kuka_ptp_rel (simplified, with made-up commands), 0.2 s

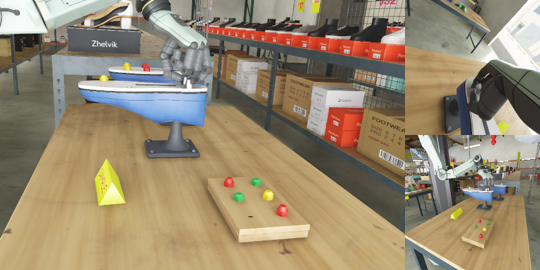R joints -85 12 101 -29 -91 49, 211 529 158, -1 -1 -100, 87 50 -1, 2, tips 18 41 128, 25 70 131, 8 54 76, -14 52 68. Torso joints 721. Base. Camera 932 64 297, -77 56 -29, 57 82 6

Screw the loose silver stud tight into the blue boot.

PTP_REL {A1 3.77, A2 -2.07, A3 2.82, A4 9.07, A5 6.34, A6 -16.66}
GRIP(3.9)
SET_thumb({thumb_x -0.4, thumb_y -1.0, thumb_z -0.3})
SET_index({index_x 0.1, index_y 1.1, index_z 1.2})
SET_base({forward -0.1, left 0.0, turn_left 0.05})
